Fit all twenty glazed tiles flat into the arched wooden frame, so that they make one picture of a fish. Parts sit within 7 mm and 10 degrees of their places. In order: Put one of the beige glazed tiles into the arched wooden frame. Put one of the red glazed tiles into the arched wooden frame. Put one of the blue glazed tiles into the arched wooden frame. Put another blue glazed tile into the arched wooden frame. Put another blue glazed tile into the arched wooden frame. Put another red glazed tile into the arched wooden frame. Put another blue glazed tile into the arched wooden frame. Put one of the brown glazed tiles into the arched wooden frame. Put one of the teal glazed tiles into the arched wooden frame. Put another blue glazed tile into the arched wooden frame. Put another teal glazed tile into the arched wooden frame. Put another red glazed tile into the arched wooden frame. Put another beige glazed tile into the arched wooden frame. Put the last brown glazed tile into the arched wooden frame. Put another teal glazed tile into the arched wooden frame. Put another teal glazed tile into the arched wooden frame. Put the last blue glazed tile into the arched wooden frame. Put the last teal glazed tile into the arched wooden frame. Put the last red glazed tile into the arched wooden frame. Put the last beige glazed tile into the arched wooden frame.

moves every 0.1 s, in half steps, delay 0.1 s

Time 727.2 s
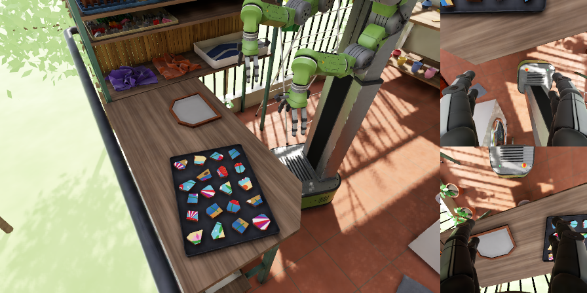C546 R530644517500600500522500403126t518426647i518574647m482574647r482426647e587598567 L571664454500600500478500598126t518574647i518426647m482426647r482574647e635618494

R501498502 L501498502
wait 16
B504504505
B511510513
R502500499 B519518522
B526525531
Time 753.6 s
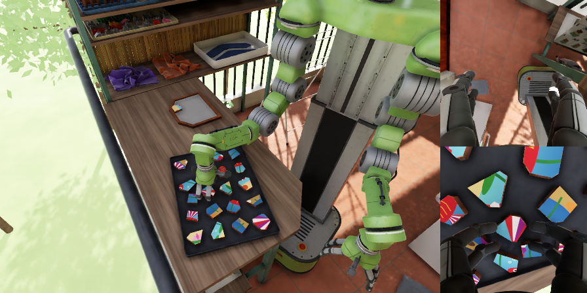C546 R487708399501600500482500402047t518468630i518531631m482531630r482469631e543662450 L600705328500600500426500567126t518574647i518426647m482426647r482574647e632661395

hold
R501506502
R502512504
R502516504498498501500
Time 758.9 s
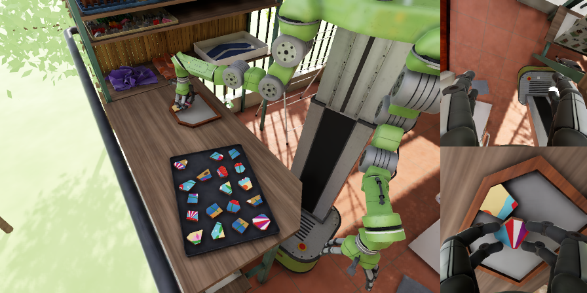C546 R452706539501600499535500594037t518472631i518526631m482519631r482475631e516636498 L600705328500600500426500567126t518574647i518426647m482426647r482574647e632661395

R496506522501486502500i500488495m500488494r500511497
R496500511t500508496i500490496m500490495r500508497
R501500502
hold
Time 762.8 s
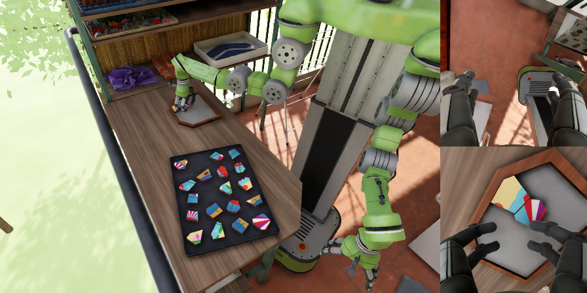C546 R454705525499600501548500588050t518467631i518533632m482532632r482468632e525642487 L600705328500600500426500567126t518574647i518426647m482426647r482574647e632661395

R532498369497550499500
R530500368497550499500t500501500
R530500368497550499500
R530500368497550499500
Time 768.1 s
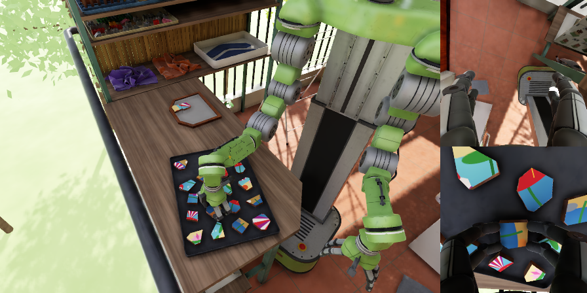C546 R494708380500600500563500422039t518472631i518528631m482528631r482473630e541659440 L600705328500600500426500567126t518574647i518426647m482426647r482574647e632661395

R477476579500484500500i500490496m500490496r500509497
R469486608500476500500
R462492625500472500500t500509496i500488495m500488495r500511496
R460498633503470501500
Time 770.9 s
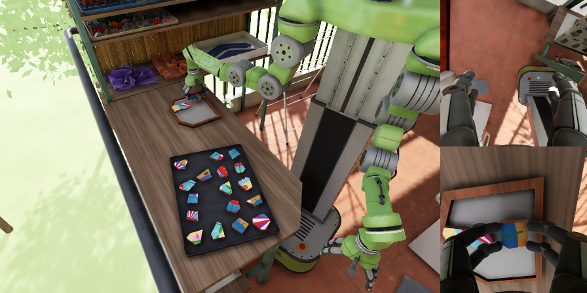C546 R464705556501600499591500542039t518473631i518528631m482528631r482473630e521638505 L600705328500600500426500567126t518574647i518426647m482426647r482574647e632660395

R499506538501492502500
R502504521501496502500
R501502511
R502502504503498501500
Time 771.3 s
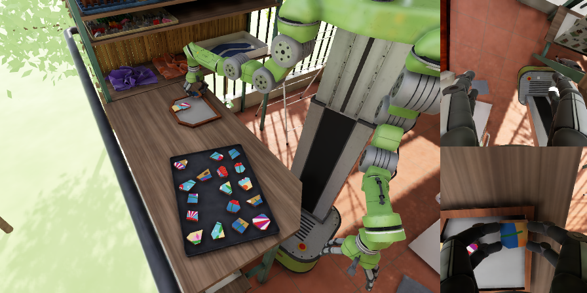C546 R464707565501600499588500548039t518473631i518528631m482528631r482473630e518635512 L600705328500600500426500567126t518574647i518426647m482426647r482574647e632660395

hold
hold
hold
hold
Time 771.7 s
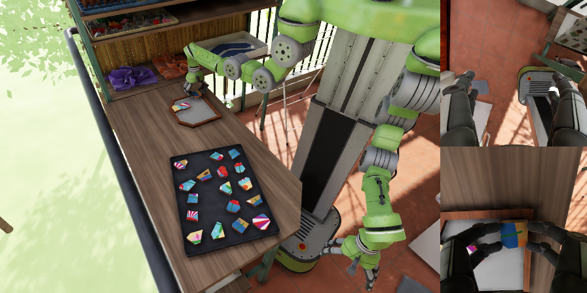C546 R464707566500600500587500549039t518473631i518528631m482528631r482473630e518636512 L600705328500600500426500567126t518574647i518426647m482426647r482574647e632660395

hold
hold
R503496496
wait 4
R499500498
R498500496
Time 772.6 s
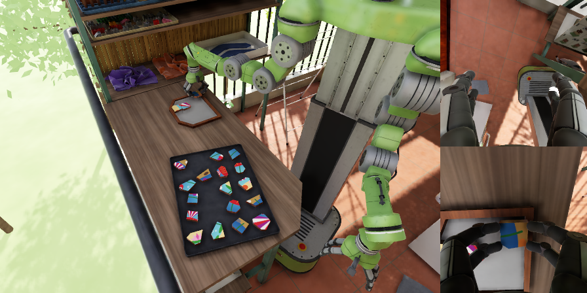C546 R464707565500600500587500548039t518473631i518528631m482528631r482473630e518636511 L600705328500600500426500567126t518574647i518426647m482426647r482574647e632660395

R498498496500498500500
R500498496
R501502497
R501506497t501510494
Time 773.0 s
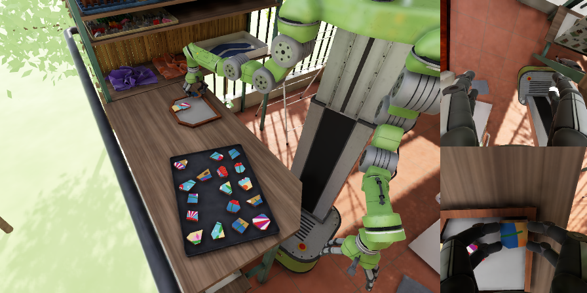C546 R463708565500600500587499549039t518473631i518528631m482528631r482473630e518636511 L600705328500600500426500567126t518574647i518426647m482426647r482574647e632660395

R502508499
R502508499
R503508501
R503508501
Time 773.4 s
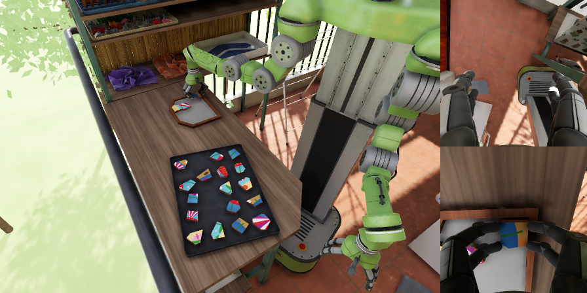C546 R463710564500600500587500549039t519473630i518528631m482528631r482473631e518637511 L600705328500600500426500567126t518574647i518426647m482426647r482574647e632660395

R503506501
hold
hold
hold
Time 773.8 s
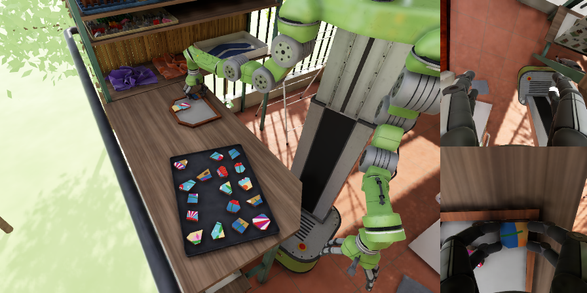C546 R463711565500600500587499549039t519473630i518528631m482528631r482473631e518637511 L600705328500600500426500567126t518574647i518426647m482426647r482574647e632660395

Rt500505498i500493498m500493498r500506498
Rt500500501i500499500m500499500r500501500
R503492501498500501500t500499500i500501500m500501500r500499500
R502484499t500498500i500502500m500502500r500498500
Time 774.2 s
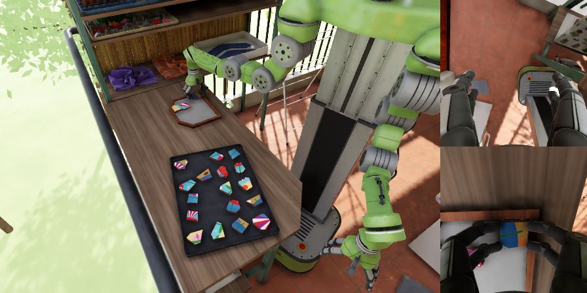C546 R463711565500600500587500549039t519473631i518528631m482528631r482473631e518637512 L600705328500600500426500567126t518574647i518426647m482426647r482574647e632660395

R501476493499502503500t500497500i500503500m500503500r500497500
R501474479500504500500m500502500
R501476450500512500500t500497500i500503500m500503500r500497500
R500480420500520500500m500502500
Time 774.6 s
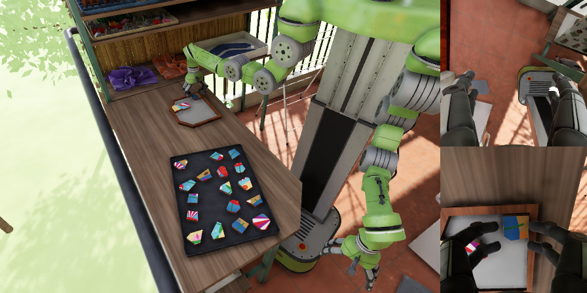C546 R463706562500600500588500547044t519470630i518531631m482530631r482470631e519637510 L600705328500600500426500567126t518574647i518426647m482426647r482574647e632660395

R499488388500528500500i500501500r500498500
R497492369499534498500
R496498360499536498500t499499501
R498500360497538499500
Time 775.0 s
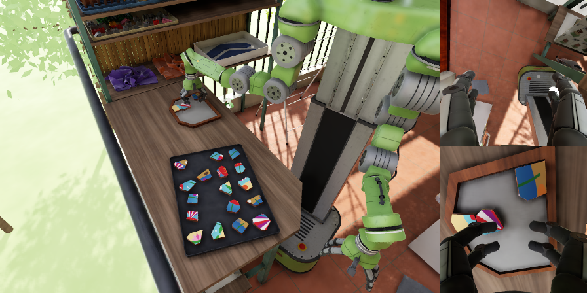C546 R462704536499600501597500526048t519468631i518532631m482532631r482468631e527644492 L600705328500600500426500567126t518574647i518426647m482426647r482574647e632660395

R502500358497538499500
R502500358497536499500
R506498358497536499500
R509500359497538499500
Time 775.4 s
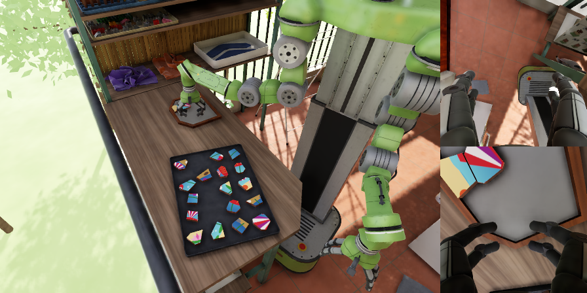C546 R463704507499600500600501500048t518468631i518532631m482532631r482468631e535650479 L600705328500600500426500567126t518574647i518426647m482426647r482574647e632660395

R513500359497538499500
R516500359497536499500
R522498361497536499500
R526500361497536499500
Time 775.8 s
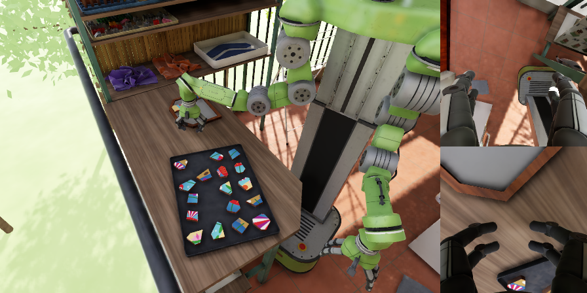C546 R466704479500600500597500474048t518468631i518532631m482532631r482468631e542653470 L600705328500600500426500567126t518574647i518426647m482426647r482574647e632660395

R530500361498538501500e530510471
R535500361498538501500
R539500364497536499500
R540502367497536499500
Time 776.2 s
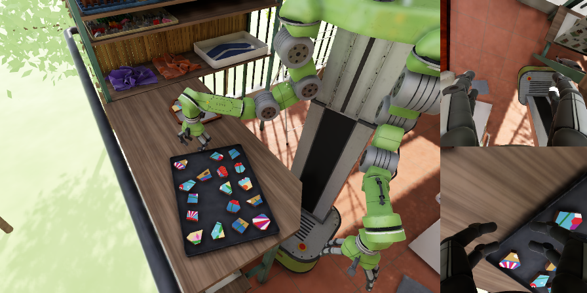C546 R473704451499600501587501450048t518468631i518532631m482532631r482468631e547656465 L600705328500600500426500567126t518574647i518426647m482426647r482574647e632660395

R540500376497534499500
R540502388497530499500
R534506404497526499500
R527508421497522499500
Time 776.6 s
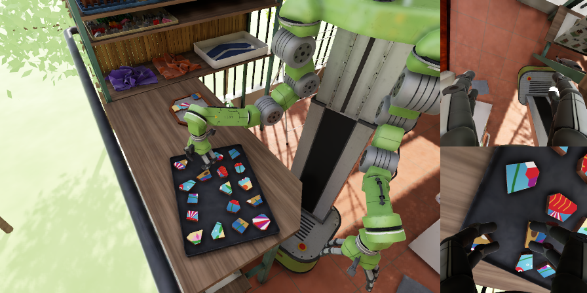C546 R480704428499600501574501433048t518468631i518532631m482532631r482468631e548658461 L600705328500600500426500567126t518574647i518426647m482426647r482574647e632660395

R521510444497516499500
R515508463497510499500
R508508480
R504504491500502500500
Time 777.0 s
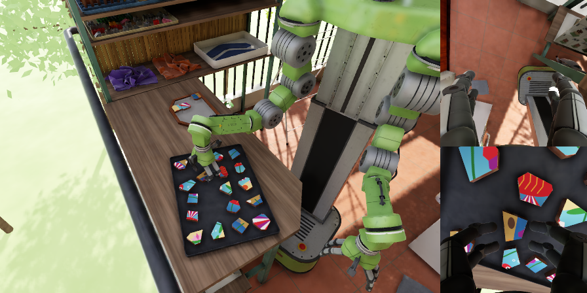C546 R484706419500600500568500427048t518468631i518532631m482532631r482468631e548660459 L600705328500600500426500567126t518574647i518426647m482426647r482574647e632660395

R504502498500502500500
hold
hold
hold
hold
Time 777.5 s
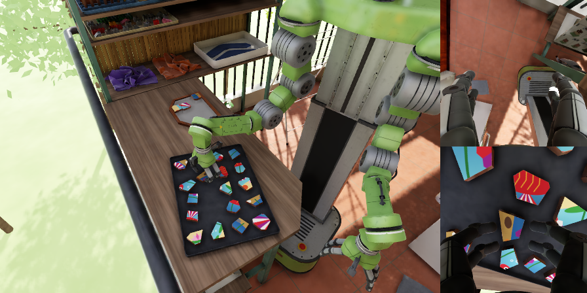C546 R484707419500600500568500426048t518468631i518532631m482532631r482468631e548660459 L600705328500600500426500567126t518574647i518426647m482426647r482574647e632660395

hold
hold
R499498503
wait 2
R501500502
hold
R501500502
R501504502
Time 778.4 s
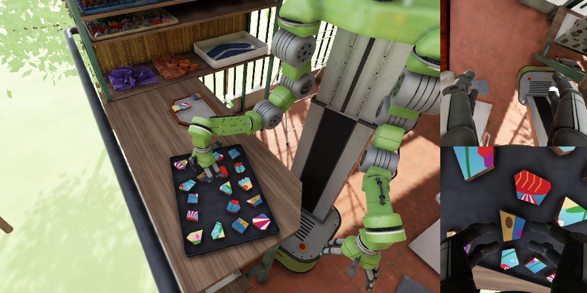C546 R484707419500600500568500426048t518468631i518532631m482532631r482468631e548660459 L600705328500600500426500567126t518574647i518426647m482426647r482574647e632660395

R502512504
R502520504
R502522504
R503518501
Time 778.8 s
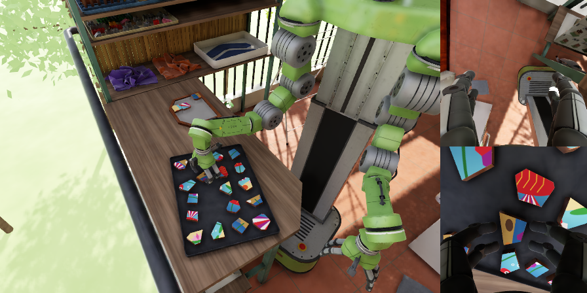C546 R484710419500600500568500426048t518468631i518532631m482532631r482468631e548661459 L600705328500600500426500567126t518574647i518426647m482426647r482574647e632660395

R503514501t500503500i500498500m500497500r500503500
Rt500505500i500495500m500495500r500505500
Rr500505500
Rt500504500i500495500m500495500r500505500
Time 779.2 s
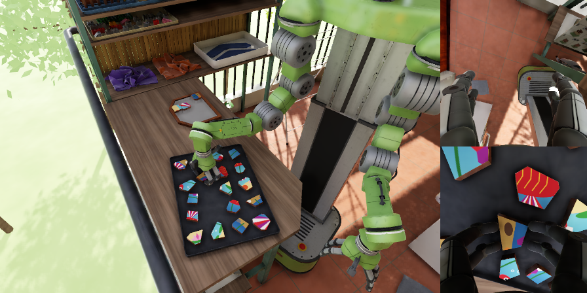C546 R484712419500600500568500426041t518472631i518529631m482528631r482472631e549662459 L600705328500600500426500567126t518574647i518426647m482426647r482574647e632660395

Rt500501500i500499500m500495500r500505500
Rt500500499i500500499m500495500r500505500
Rm500495500r500500499
Rm500495499
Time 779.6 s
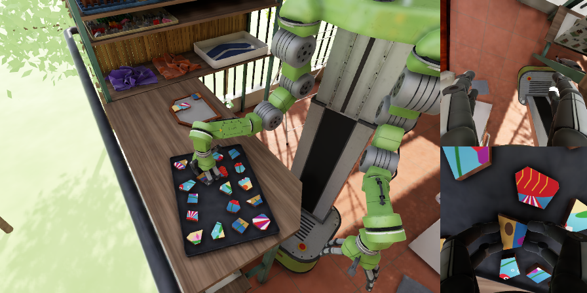C546 R484712419500600500568500426041t518472631i518529631m482523631r482475631e549662460 L600705328500600500426500567126t518574647i518426647m482426647r482574647e632660395

Rm500495500r500498500
Rm500495500
Rt500503499i500497499m500497498r500504499
Rt500506499i500493498m500494497r500508498
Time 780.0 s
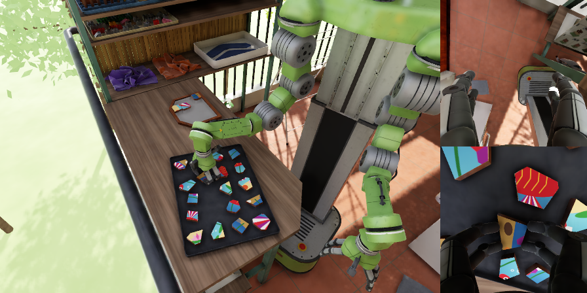C546 R484712419500600500568500426040t518472630i518528630m482520631r482473631e549662459 L600705328500600500426500567126t518574647i518426647m482426647r482574647e632660395

Rt500506498i500493498m500494496r500509497
Rt500506499i500491498m500491496r500509497
Rt500507498i500490497m500490495r500510496
Ri500489497m500489495r500511496
R500498500t500508497i500488496m500488494r500512495
R500490500
R499480503t500509497i500486495m500486493r500513495
